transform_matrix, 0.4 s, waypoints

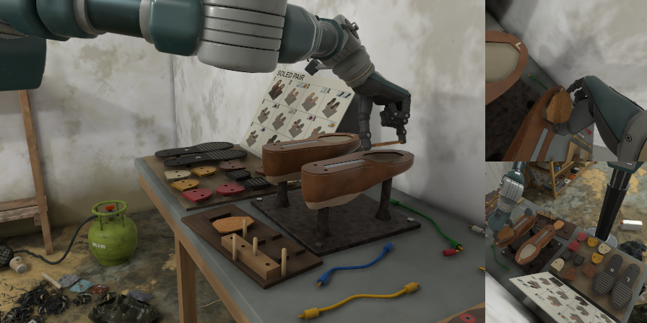R 680 -305 1004, 0 -30 -96, 100 -4 1, 52, tips 15 1 124, 15 92 126, 6 44 67, -10 41 60, -21 40 54. Base. Camera 50 -860 1226, 46 83 -32, 87 -49 0
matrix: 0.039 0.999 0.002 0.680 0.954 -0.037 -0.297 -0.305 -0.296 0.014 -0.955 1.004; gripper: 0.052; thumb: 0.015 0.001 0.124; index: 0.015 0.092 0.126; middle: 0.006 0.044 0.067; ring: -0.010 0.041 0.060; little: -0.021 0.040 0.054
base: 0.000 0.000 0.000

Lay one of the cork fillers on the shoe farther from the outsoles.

matrix: 0.048 0.999 0.005 0.681 0.953 -0.044 -0.301 -0.308 -0.300 0.020 -0.954 0.997; gripper: 0.037; thumb: 0.015 0.006 0.125; index: 0.015 0.086 0.126; middle: 0.006 0.044 0.068; little: -0.021 0.040 0.055
